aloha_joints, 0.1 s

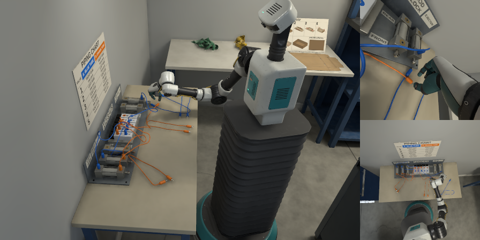R joints 12 25 97 -10 -88 30, 446 -471 915, -19 -24 -95, 78 -62 0, 10, tips 15 29 125, 15 65 126, 6 44 74, -10 40 66, -21 39 59. Torso joints 399. Base. Camera 607 956 1864, -17 -77 -61, -98 20 2
[0.216, 0.432, 1.700, -0.178, -1.536, 0.527, 0.10, 0.015, 0.029, 0.125, 0.015, 0.065, 0.126, 0.006, 0.044, 0.074, -0.010, 0.040, 0.066, -0.021, 0.039, 0.059, 0.399, 0.000, 0.000, 0.000]

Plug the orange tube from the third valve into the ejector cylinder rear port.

[0.210, 0.431, 1.690, -0.180, -1.522, 0.532, 0.11, 0.015, 0.029, 0.125, 0.016, 0.065, 0.126, 0.006, 0.044, 0.074, -0.010, 0.040, 0.065, -0.022, 0.039, 0.059, 0.399, 0.000, 0.000, 0.000]
